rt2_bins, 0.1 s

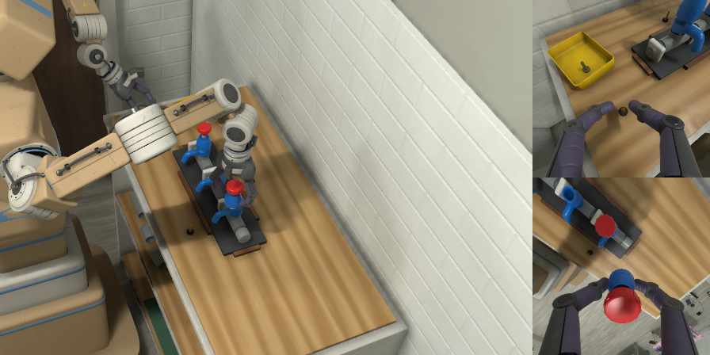R 451 -321 231, 0 0 -100, 60 -80 0, 31, tips 0 -24 145, 0 24 146. L 416 168 76, 58 -33 -74, -50 -87 0, 20, tips 0 19 146, 0 -18 146. Base. Camera -37 -1295 1512, 34 58 -74, 91 -41 10

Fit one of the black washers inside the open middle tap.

0 128 128 128 128 128 128 222 128 128 128 128 128 128 128 128 121 128 128 128 214 128 128 128 128 128 128 128 128 128
